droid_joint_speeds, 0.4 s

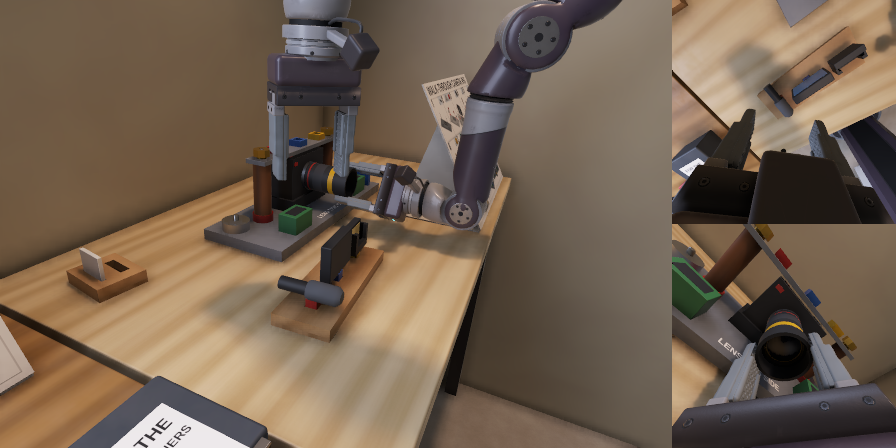R joints -11 111 10 56 16 -88 119, 593 -146 81, 100 -9 1, -5 -50 86, 57. L joints -6 53 24 66 0 36 -41, 541 137 192, 1 0 -100, -74 -67 -1, 66. Torso joints 872. Base. Camera 338 583 331, 32 -86 -40, -93 -37 5

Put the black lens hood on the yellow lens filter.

[0.00, 0.01, -0.01, -0.02, 0.00, 0.01, 0.00, 0.26, -0.08, 0.06, 0.04, -0.01, 0.00, -0.08, -0.47, 0.68, 0.000, 0.000, 0.000, 0.000]
